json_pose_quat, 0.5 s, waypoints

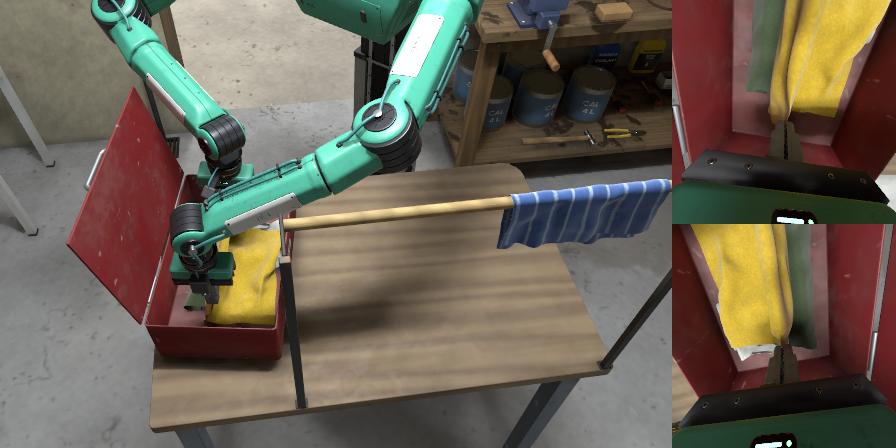R 541 -3 118, 4 -5 -100, 56 -82 7, 2. L 726 116 101, 0 1 -100, -56 83 1, 2. Base. Camera 1095 692 1091, -52 -38 -77, -59 81 0
{"right": {"position": [0.541, -0.003, 0.118], "rotation": [0.032, 0.955, 0.295, 0.010], "gripper": 0.002}, "left": {"position": [0.726, 0.116, 0.101], "rotation": [0.003, -0.294, 0.956, 0.007], "gripper": 0.002}, "base": [0.000, 0.000, 0.000]}

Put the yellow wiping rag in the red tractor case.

{"right": {"position": [0.523, 0.019, 0.103], "rotation": [0.001, 0.956, 0.292, 0.002], "gripper": 0.000}, "left": {"position": [0.709, 0.141, 0.087], "rotation": [0.004, -0.293, 0.956, 0.002], "gripper": 0.000}, "base": [0.000, 0.000, -0.001]}
